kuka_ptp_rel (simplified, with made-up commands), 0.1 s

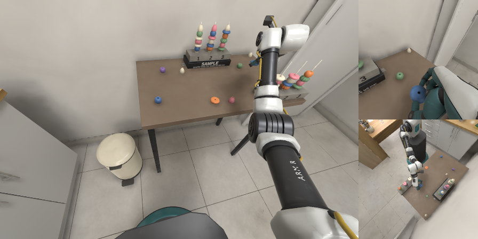R joints 78 31 60 7 -81 52, 714 -548 92, 40 21 -89, 45 -89 0, 21, tips 17 21 107, 17 71 107, 6 44 65, -10 41 58, -21 40 52. Torso joints 138. Base. Head -14 37. Camera 207 -26 409, 59 -19 -79, -24 -97 6

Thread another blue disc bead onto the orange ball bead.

PTP_REL {A1 1.91, A2 1.74, A3 -1.08, A4 0.86, A5 -0.70, A6 -1.60}
GRIP(6.3)
SET_middle({middle_x 0.0, middle_y 1.0, middle_z -1.5})
